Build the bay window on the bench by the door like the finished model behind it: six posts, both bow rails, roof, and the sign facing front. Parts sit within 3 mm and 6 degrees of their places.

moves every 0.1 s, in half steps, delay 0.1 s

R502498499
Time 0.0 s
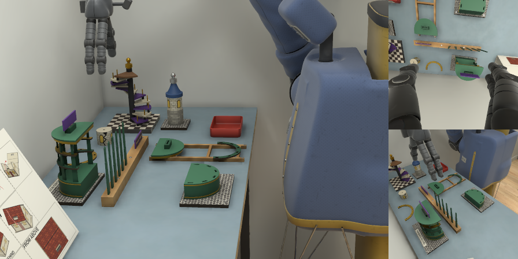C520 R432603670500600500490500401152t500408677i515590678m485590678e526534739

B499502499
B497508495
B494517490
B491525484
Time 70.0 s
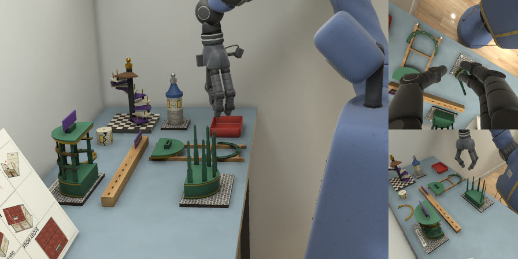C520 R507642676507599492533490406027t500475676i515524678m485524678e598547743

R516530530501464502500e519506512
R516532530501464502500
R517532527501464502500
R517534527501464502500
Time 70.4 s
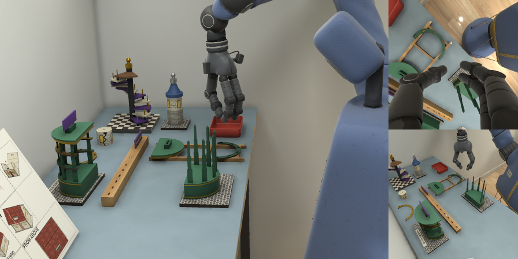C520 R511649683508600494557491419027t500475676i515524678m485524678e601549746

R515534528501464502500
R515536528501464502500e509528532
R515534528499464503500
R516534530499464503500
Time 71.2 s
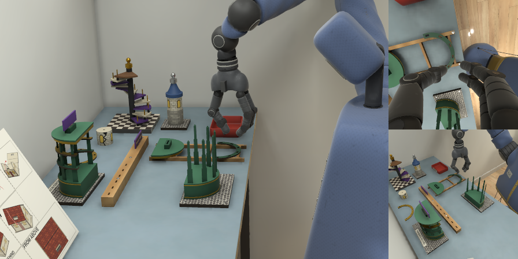C520 R518666697507600498592493462027t500475676i515524678m485524678e606558756

R515528524501470502500e515518519
R512522519501476502500e512514516
R506514510500484500500
hold
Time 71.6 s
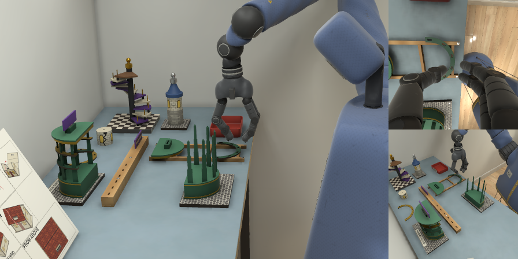C520 R521672703506600499598494484027t500475676i515524678m485524678e609561759

hold
R501496497
hold
hold
R501514497
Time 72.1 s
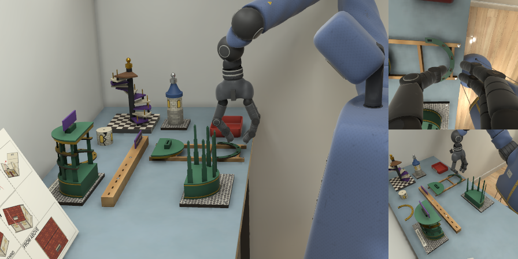C520 R521673703507600499599493487027t500475676i515524678m485524678e609561759

R502530499
R502536499501500502500
R501532497
R501526497e490510506
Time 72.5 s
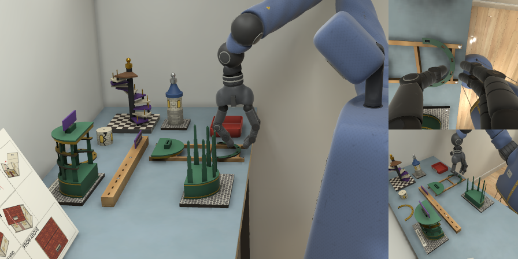C520 R521679704506600499599494487027t500475676i515524678m485524678e607563761

R501520497
R501512497
hold
hold
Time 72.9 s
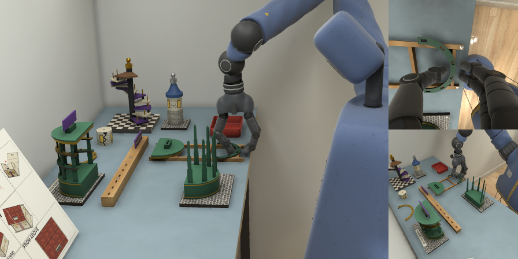C520 R521684703506600499599494487026t500475676i515524678m485524678e605565762

Rt500499501
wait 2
Rt500504500i500496500m500496500
hold
R502502499t500505500i500496500m500496500
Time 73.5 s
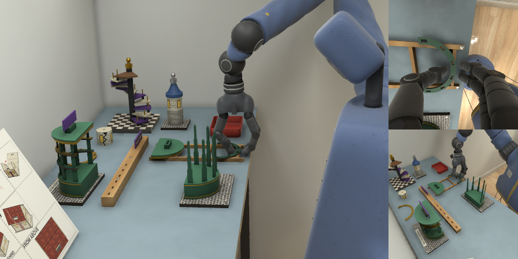C520 R521684703505600499599495487023t500476676i515523678m485522678e605565762

Rt500504500i500495500m500496500
Rt500504500m500496500
Rt500504500i500495500m500496500
Rt500504500i500495500m500496500
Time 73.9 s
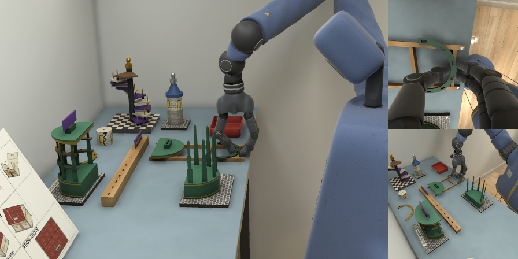C520 R521684704505600499599495487014t500481676i515518678m485517678e605565762

Rt500504500i500495500m500496500
Rt500499500i500495500m500495500
Rt500502499i500499499m500499499
R502502496t500507497i500496498m500496498
Rt500512496i500493497m500494497
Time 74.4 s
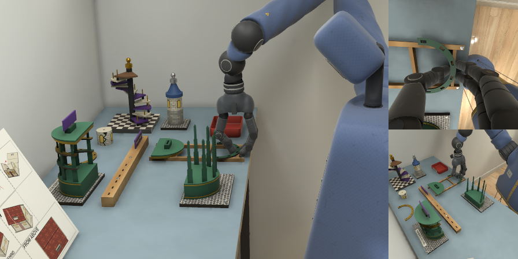C520 R521684704505600499599495487010t500482676i515514678m485514678e605565762

R502496496t500512496i500492497m500493497
R502484496m500492497
R502470496
R500462493
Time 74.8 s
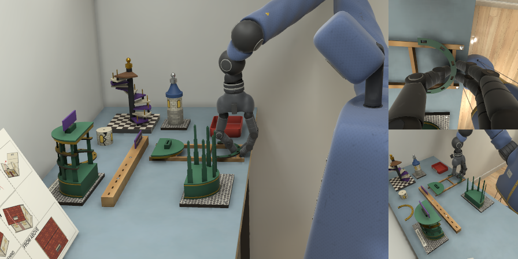C520 R521683703506600499599494487008t500484676i515514678m485514678e606565762

R495450484
R491434470e505468471
R488422458e503458460
R487414449e501456457
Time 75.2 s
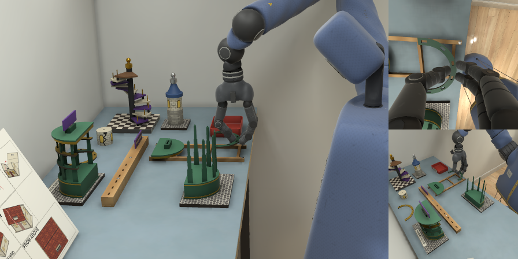C520 R520672700506600499599494487008t500484676i515514678m485514678e608560758

R487410449e501460457
R485412450e501460457
R483416447e496462456
R482422438e487464454
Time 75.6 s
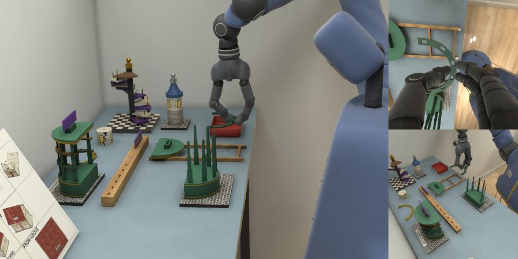C520 R517653690506600500599494487008t500484676i515514678m485514678e608549747

R480436427e477468453
R475456416e463474457
R470476408e449480461
R471490402e440486465
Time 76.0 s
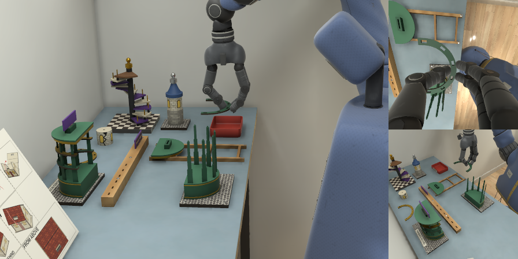C520 R513639674506600500599494487008t500484676i515514678m485514678e603541736

R471496402e436490467
R471500402e435494465
R474504410e439498467
R476508421e443502474
